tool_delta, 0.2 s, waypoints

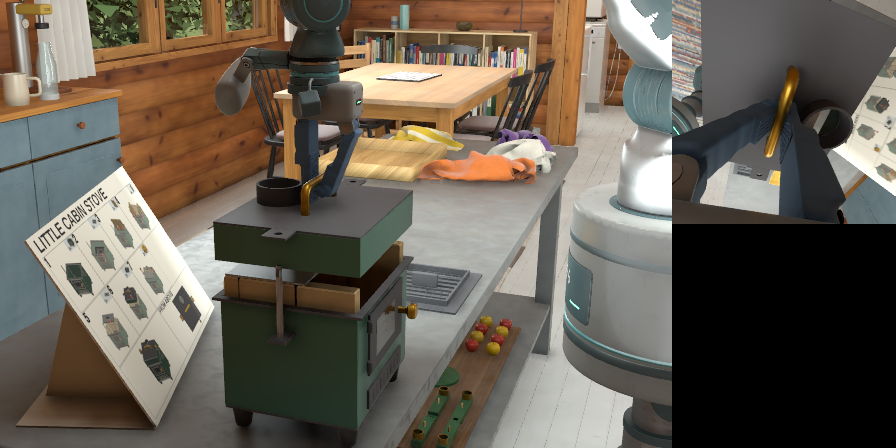R -28 284 1086, 0 100 0, -94 -1 35, 6. Base. Camera 590, 0 29 96, 100 0 0

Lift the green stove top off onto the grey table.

R501501471500500500494 B500500500
